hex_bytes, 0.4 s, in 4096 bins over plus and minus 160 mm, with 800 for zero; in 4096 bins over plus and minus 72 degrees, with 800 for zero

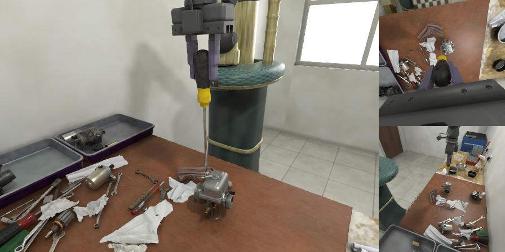R 27 89 463, 3 100 -1, 84 -3 -55, 33. Camera 437, -1 41 91, 100 3 0

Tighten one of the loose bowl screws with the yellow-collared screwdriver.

7FE80C8037FF7F764BC95
